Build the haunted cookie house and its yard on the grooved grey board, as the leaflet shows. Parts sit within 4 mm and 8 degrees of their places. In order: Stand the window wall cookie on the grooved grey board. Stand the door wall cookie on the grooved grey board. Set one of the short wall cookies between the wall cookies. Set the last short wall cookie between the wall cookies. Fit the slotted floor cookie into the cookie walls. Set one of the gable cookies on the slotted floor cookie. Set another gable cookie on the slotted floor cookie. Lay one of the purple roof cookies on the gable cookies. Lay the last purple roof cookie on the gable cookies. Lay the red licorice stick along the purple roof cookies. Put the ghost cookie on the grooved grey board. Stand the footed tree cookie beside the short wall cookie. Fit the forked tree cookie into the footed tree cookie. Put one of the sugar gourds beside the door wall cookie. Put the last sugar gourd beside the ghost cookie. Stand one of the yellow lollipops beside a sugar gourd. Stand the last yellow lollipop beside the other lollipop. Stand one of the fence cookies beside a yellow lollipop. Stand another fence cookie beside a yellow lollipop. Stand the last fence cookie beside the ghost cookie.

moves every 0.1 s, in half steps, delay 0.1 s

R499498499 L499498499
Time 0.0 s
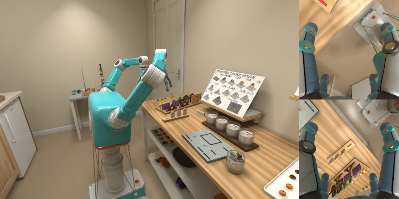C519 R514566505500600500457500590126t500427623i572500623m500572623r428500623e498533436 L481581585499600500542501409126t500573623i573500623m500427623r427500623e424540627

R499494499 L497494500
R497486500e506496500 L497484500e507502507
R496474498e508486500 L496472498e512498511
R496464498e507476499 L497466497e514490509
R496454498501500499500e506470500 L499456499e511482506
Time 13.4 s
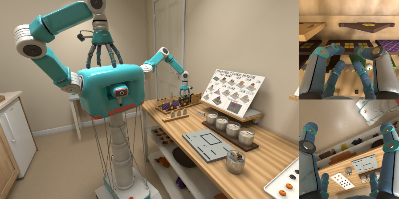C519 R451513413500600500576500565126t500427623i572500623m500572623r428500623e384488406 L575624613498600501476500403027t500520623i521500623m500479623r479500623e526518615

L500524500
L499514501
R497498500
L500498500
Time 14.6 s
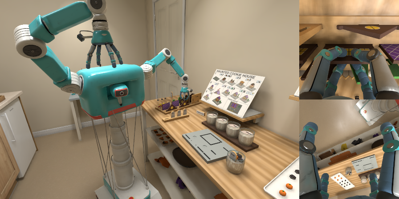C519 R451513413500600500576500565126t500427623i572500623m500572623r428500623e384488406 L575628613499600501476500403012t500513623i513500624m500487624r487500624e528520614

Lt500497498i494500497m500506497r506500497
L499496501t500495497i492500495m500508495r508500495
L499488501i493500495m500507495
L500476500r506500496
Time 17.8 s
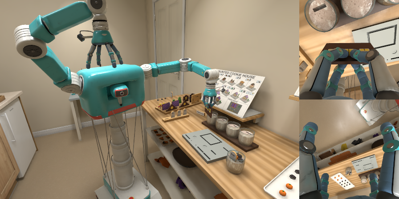C519 R451513413500600500576500566126t500427623i572500623m500572623r428500623e384488406 L592600487500600500576500435010t500512623i512500623m500488623r488500623e565538551

L511522399500474500500i493501496r506501497
L512542409499476499500i493501497r506501497
L509568433499482499500t500495498i493501497r506501497
L504580459500488500500i494501497r506501497
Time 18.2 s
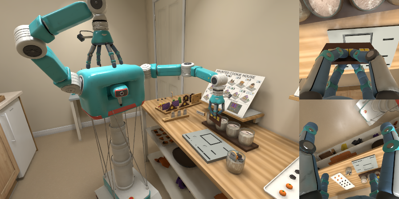C519 R451513413500600500576500566126t500427623i572500623m500572623r428500623e384488406 L594607466500600500587500450010t500512623i512500623m500488623r488500623e561546529

L502570485i493501496r506501497
L502548496499498499500i493501496r506501497
L499522501i493501496r506501497
L497506503i494501497r506501497
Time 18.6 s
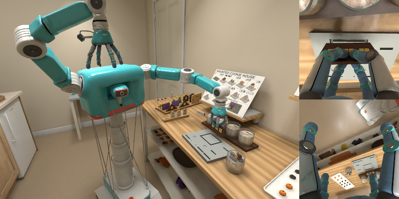C519 R451513413500600500576500566126t500427623i572500623m500572623r428500623e384488406 L595621462500600500589500454010t500512623i511500623m500488623r488500623e559553524

Li494501497r506501497
Li494501497r506501497
Li494501497r506501497
Li494501497m500505497r506501497
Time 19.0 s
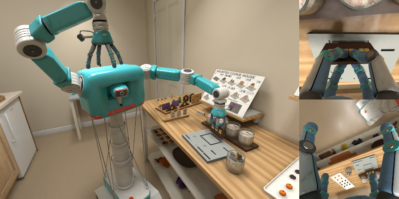C519 R451513413500600500576500566126t500427623i572500623m500572623r428500623e384488406 L595621463500600500589500454010t500512623i512500623m500488623r488500623e560553524

L499494501i494501497r506501497
Li494501497r506501497
Li494501497r506501497
Li494501497r506501497
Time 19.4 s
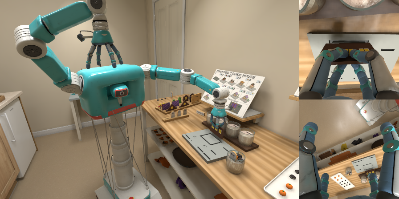C519 R451513413500600500576500566126t500427623i572500623m500572623r428500623e384488406 L595621463500600500589500454010t500511623i512500623m500488623r488500623e560553525

Li494501497r506501497
Li494501497r506501497
L499500501i494501497r506501497
L496508501499502499500t500495497i494501497m500505498r506501497
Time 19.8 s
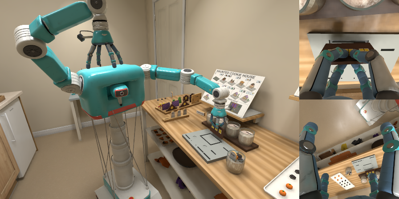C519 R451513413500600500576500566126t500427623i572500623m500572623r428500623e384488406 L595621463500600500589500454010t500511623i512500623m500488623r488500623e560553525

L496516501497504497500i494501497r506501497
L497516503496502496500i494501497r506501497
L499510501i494501497m500506498r506501497
L497502500499502499500i494501497r506501497
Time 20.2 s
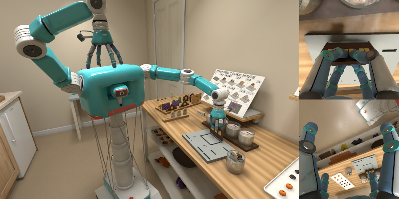C519 R451513413500600500576500566126t500427623i572500623m500572623r428500623e384488406 L594625463502600498588497452010t500511623i511500623m500488623r488500623e560554526

Li494501497r506501497
Li494501497r506501497
Li494501497r506501497
Li494501497r506501497
L501498501500498503500i494501497r506501497
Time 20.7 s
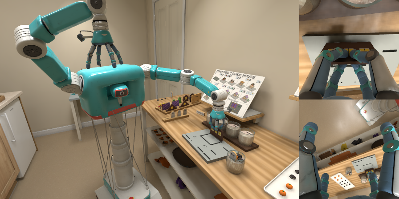C519 R451513413500600500576500566126t500427623i572500623m500572623r428500623e384488406 L594625462503600498587497452010t500511623i512500623m500488623r488500623e560554526

L501498501501498504500i494501497r506501497
L499498501503500506500i494501497r506501497
Li494501497r506501497
Li494501497r506501497
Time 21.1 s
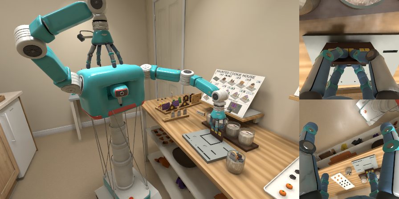C519 R451513413500600500576500566126t500427623i572500623m500572623r428500623e384488406 L594625462499600499588500452010t500511623i512500623m500488623r488500623e559555524

L500496500i494501498r506501497
Li494501498r506501497
Lt500496498i494501497r506501497
L499500501i494501497m500506497r506501497
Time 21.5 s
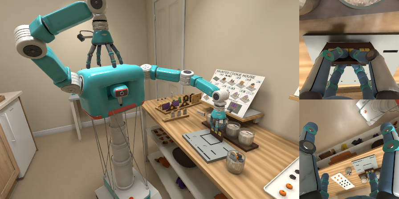C519 R451513413500600500576500566126t500427623i572500623m500572623r428500623e384488406 L594625462499600499588500452010t500511623i512500623m500488623r488500623e559555524

L499502501i494501497r506501497
L499504501i494501497r506501497
L499504501i494501497r506501497
L499504501i494501497r506501497
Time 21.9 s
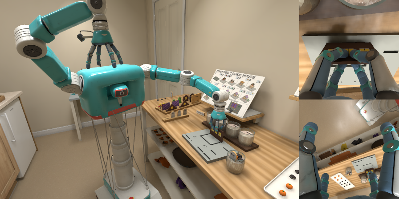C519 R451513413500600500576500566126t500427623i572500623m500572623r428500623e384488406 L594626462499600499588500452010t500511623i511500623m500488623r488500623e559556524

Li494501497r506501497
Li494501497r505501497
Li494501497r505501498
Li494501497r505501498
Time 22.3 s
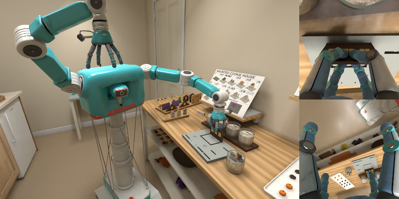C519 R451513413500600500576500566126t500427623i572500623m500572623r428500623e384488406 L594627462499600499588500452010t500511623i512500623m500488623r488500623e559556524

Li494501497r506501498
L500502503i494501497r506501497
L498504504i494501497r506501497
L500508503i494501497r505501497
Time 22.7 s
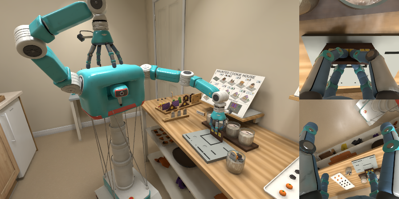C519 R451513413500600500576500566126t500427623i572500623m500572623r428500623e384488406 L594627463499600499588500452010t500511622i512500623m500488623r489500623e559556524

L499506501i494501497r505501498
Li494501497r506501497
Li494501497r506501497
Li494501497r506501497
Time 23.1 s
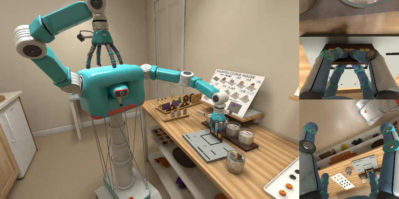C519 R451513413500600500576500566126t500427623i572500623m500572623r428500623e384488406 L594628462499600499588500452009t500511623i511500623m500488623r488500623e559557524

Li494501497r506501497
L500500503t500498499i497501499m500503499r503501499
Lt500501500i500500501m500501500r501500500
Lt500502500i502500500m500498500r499500500
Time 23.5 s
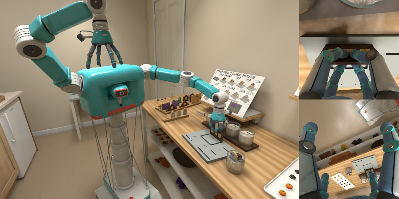C519 R451513413500600500576500566126t500427623i572500623m500572623r428500623e384488406 L594628462499600499588500452010t500512623i511500623m500488623r488500623e559557523

Lt500503500i503500500m500497500r497500500
Lt500503500i504500500m500496500r496500500
Lt500506500i508500500m500492500r493500500
hold
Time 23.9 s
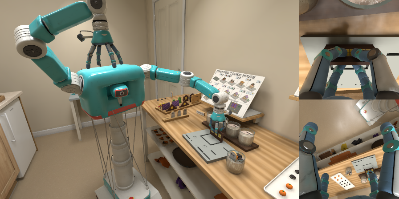C519 R451513413500600500576500566126t500427623i572500623m500572623r428500623e384488406 L594629463499600499588500452017t500515623i515500623m500485623r485500623e559557524

Lt500504500m500495500
Li502500500m500498500
hold
hold
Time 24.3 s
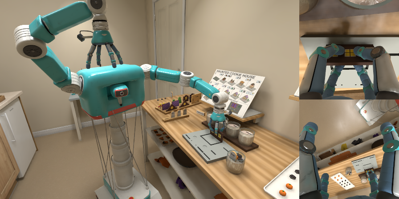C519 R451513413500600500576500566126t500427623i572500623m500572623r428500623e384488406 L594629463499600499588500452027t500520623i521500623m500479623r480500623e559557524

hold
L499486501
L499468501
L499444501
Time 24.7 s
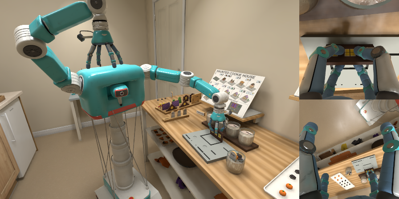C519 R451513413500600500576500566126t500427623i572500623m500572623r428500623e384488406 L594627463499600499588500452027t500520623i521500623m500479623r479500623e559555524

L497422503
L495414521500504500500
L486418550500512500500
L479440578499518499500
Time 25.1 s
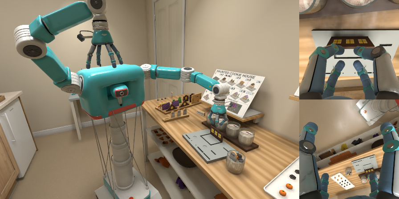C519 R451513413500600500576500566126t500427623i572500623m500572623r428500623e384488406 L594612465499600499587500450027t500520623i521500623m500479623r479500623e563546533

L473468599499522499500
L471490609500524500500
L473498610500524500500
L476498611500524500500
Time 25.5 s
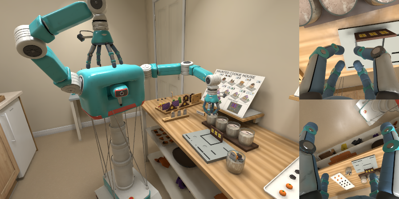C519 R451513413500600500576500566126t500427623i572500623m500572623r428500623e384488406 L588606486500600498577499437027t500520623i521500623m500479623r479500623e565540558

L477496612501526499500
L481498614500526497500
L484498614499526499500
L487498614500526500500
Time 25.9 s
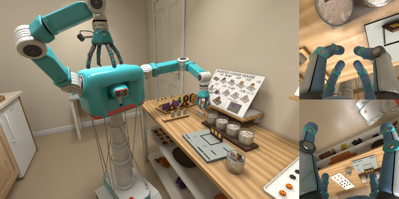C519 R451513413500600500576500566126t500427623i572500623m500572623r428500623e384488406 L584606511501600498564498423027t500520623i521500623m500479623r479500623e559534581

L492498614501526499500
L495498614501524499500
L498498612500524500500
L501498615500526500500
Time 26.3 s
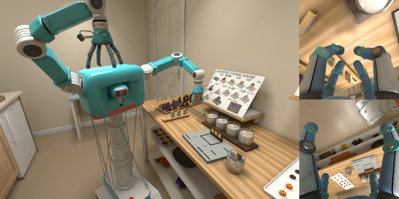C519 R451513413500600500576500566126t500427623i572500623m500572623r428500623e384488406 L582606535501600498549497413027t500520623i521500623m500479623r479500623e547525597

L505498614500526497500
L507498612500526497500
L511498614501526499500e451474536
L515496616501526499500e457482530
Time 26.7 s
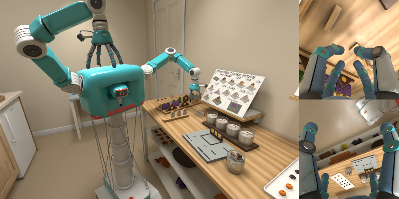C519 R451513413500600500576500566126t500427623i572500623m500572623r428500623e384488406 L583606560502600497532497405027t500520623i521500623m500479623r479500623e536517606

L518498610500526500500
L521498613501528499500
L524498610500528497500
L525498612500526497500
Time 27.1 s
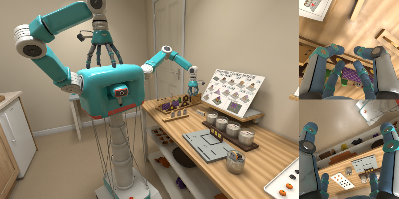C519 R451513413500600500576500565126t500427623i572500623m500572623r428500623e384488406 L587606584502600497513496401027t500520623i521500623m500479623r479500623e529514610

L528498612501526499500
L532498608501526499500
L535498605500526497500
L537502604500526497500
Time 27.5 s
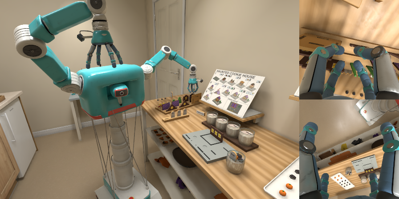C519 R450513413500600500576500565126t500427623i572500623m500572623r428500623e384488406 L594606607502600496494496400027t500520623i521500623m500479623r479500623e530516610

L538510605500524500500
L533532588500522500500
L525562558500516497500
L515574532502508496500
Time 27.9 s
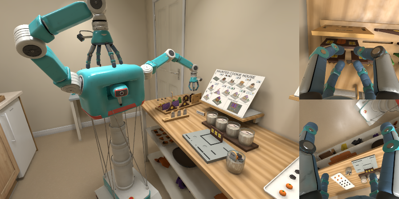C519 R451513413500600500576500566126t500427623i572500623m500572623r428500623e384488406 L601611627502600495478495403027t500520623i521500623m500479623r479500623e542526604

L505562514501504499500
L500536506
L499514501
hold
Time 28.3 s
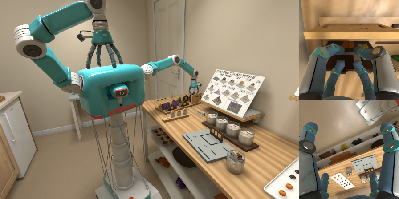C519 R451513413500600500576500566126t500427623i572500623m500572623r428500623e384488406 L602622630503600496475496403027t500520623i521500623m500479623r479500623e547532600

hold
hold
hold
hold
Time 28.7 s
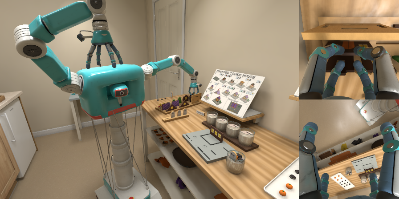C519 R451513413500600500576500565126t500427623i572500623m500572623r428500623e384488406 L602622630503600496475496403027t500520623i521500623m500479623r479500623e547532600

L500500500
hold
hold
hold
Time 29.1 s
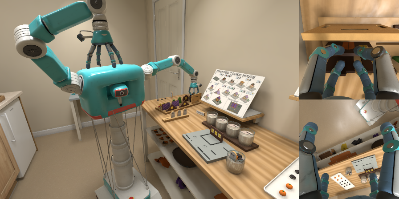C519 R451513413500600500576500566126t500427623i572500623m500572623r428500623e384488406 L602623630503600496475496403027t500520623i521500623m500479623r479500623e548532600

L500508500501500501500t500499500i497500499m500503499r503500499
L503520500t500495498i492500497m500508497r508500497
L503524500t500499500i498500499m500502499r502500499
L499520501t500497499i495500498m500505498r506500498
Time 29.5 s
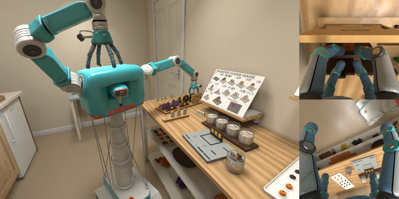C519 R451513413500600500576500566126t500427623i572500623m500572623r428500623e384488406 L603626630502600496475497403021t500518622i516500622m500483622r484500622e549536598

L499510501500498500500t500501501i501500501m500499501r499500501
Lt500497499i496500499m500504499r504500499
Lt500502501i503500502m500497502r497500502
Lt500501501
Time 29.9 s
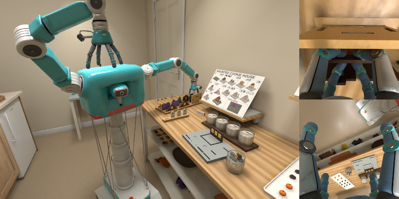C519 R451513413500600500576500566126t500427623i572500623m500572623r428500623e384488406 L603628630502600496476497403018t500517622i515500622m500485622r486500622e550537598

Lt500498501i499500501m500501501r501500501
Lt500496500i496500500m500504500r504500500
Lt500495500i495500500m500505500r505500500
Lt500495500i495500500m500504500r505500500
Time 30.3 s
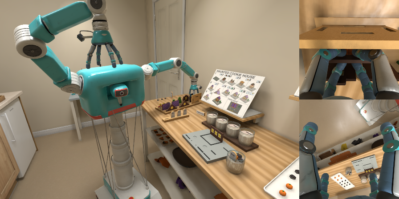C519 R451513413500600500576500565126t500427623i572500623m500572623r428500623e384488406 L603628630502600496476497403016t500515623i515500623m500485623r486500623e550537598

Lt500496500i495500500m500504500r505500500
Lt500499499i498500499m500501499r502500499
Lt500497498i494500496m500506497r507500496
Lt500496497i493500495m500507496r508500495
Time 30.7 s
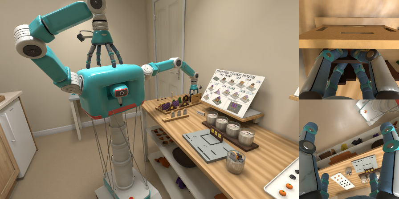C519 R451513413500600500576500565126t500427623i572500623m500572623r428500623e384488406 L603628630502600496476497403012t500513623i512500623m500487623r488500623e550537598

L499496501i493500497
L499486501i494500497r506500497
L500474500m500505498
L500468500
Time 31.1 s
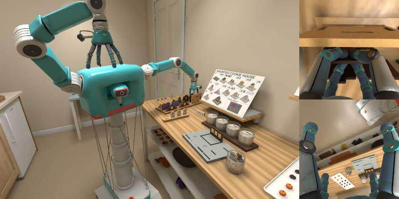C519 R451513413500600500576500565126t500427623i572500623m500572623r428500623e384488406 L603626630502600496476497403010t500512622i512500623m500488622r489500623e549535599

L499462501
L499444501
L500420500
L497400500
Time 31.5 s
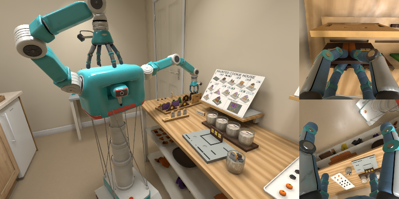C519 R451513413500600500576500566126t500427623i572500623m500572623r428500623e384488406 L603614630502600496476497403010t500512622i512500623m500488623r489500623e544528603

L495392494
L483402472501494501500e446448530
L470422446501488501500e441442524
L459452421500482500500e442448520
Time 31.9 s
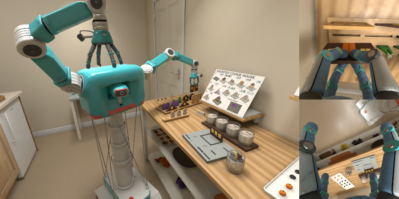C519 R451513413500600500576500566126t500427623i572500623m500572623r428500623e384488406 L599595624501600497481497402010t500512622i512500623m500488623r489500623e532517609

L454478404500478500500e448456514
L455494398500478500500
L455498396499476501500
L453500394499476501500
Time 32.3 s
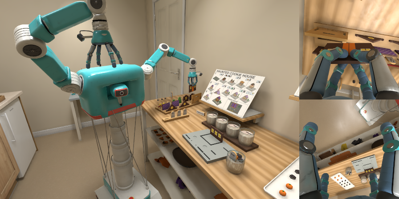C519 R451513413500600500576500566126t500427623i572500623m500572623r428500623e384488406 L590592603502600498497498400010t500512622i512500623m500488623r489500623e523508611

L456498394499476501500
L461498393499476501500
L463498393500474500500
L466500393500474500500
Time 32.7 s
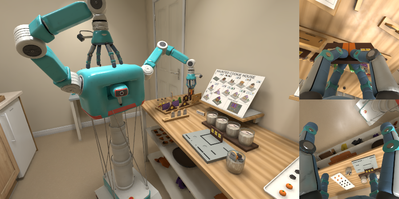C519 R451513413500600500576500565126t500427623i572500623m500572623r428500623e384488405 L581592580503600499514498401010t500512622i512500623m500488623r489500623e522504608

L468500392499474501500e526510490
L472498391497474500500e535522491
L475496391499476499500
L476498390500476500500
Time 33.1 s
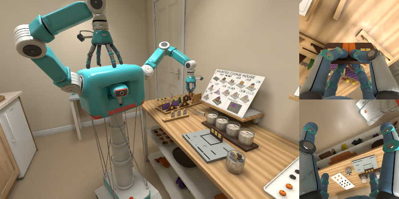C519 R451513413500600500576500565126t500427623i572500623m500572623r428500623e384488406 L575592556503600499532498405010t500512622i512500623m500488623r489500623e530508605

L479498390499474501500
L482498390499474501500
L485498390497474500500
L489498389499474499500
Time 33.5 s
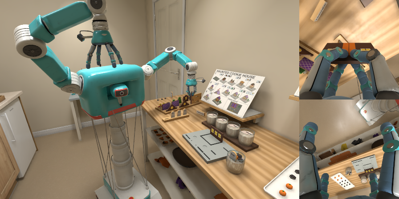C519 R451513413500600500576500566126t500427623i572500623m500572623r428500623e384488406 L572593532503600499548498413010t500512622i512500623m500488623r489500623e545521598

L492496389500474500500
L496496388499474501500
L498498389497476500500e554560401
L498498389500476500500e543542392
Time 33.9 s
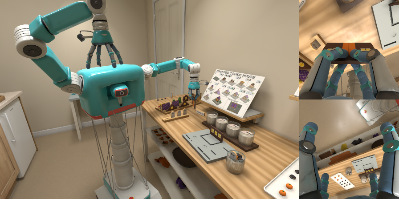C519 R451513413500600500576500565126t500427623i572500623m500572623r428500623e384488406 L571593508504600500564498423010t500512622i512500623m500488623r489500623e559538580

L501496387500476500500
L505498388499476499500
L507498391499476499500
L510498391500476500500t500497499m500506497
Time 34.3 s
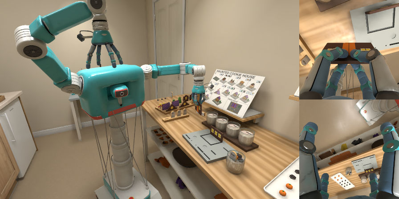C519 R451513413500600500576500566126t500427623i572500623m500572623r428500623e384489406 L572593484504600501576497436010t500512622i512500623m500488623r489500623e565545555

L510500391500478500500
L513512394499478499500
L514530404499480499500
L509562435499486499500
